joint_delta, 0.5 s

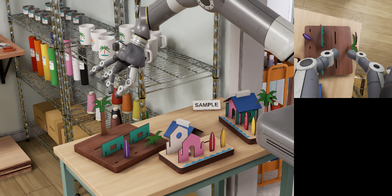R joints -39 51 -36 75 42 82 -51, 685 350 208, -2 54 -84, 98 19 10, 18, tips 0 -21 175, 30 125 157, 0 20 178, -30 123 158. Torso joints 823. Camera -804 1005 837, 82 -43 -38, -48 -88 -4

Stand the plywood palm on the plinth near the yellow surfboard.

R524608511358529508532499t500499499i500500500m500500500r500502498
